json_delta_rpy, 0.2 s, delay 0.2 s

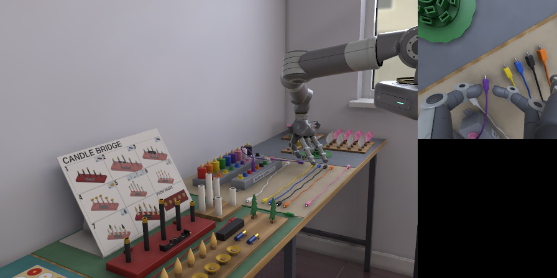R 219 -591 31, -1 4 -100, -31 95 4, 19, tips 0 -22 158, 30 124 157, 0 20 160, -30 124 158. Base. Camera 798 1182 570, -9 -97 -23, -99 10 -4

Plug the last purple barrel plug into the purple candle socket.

{}
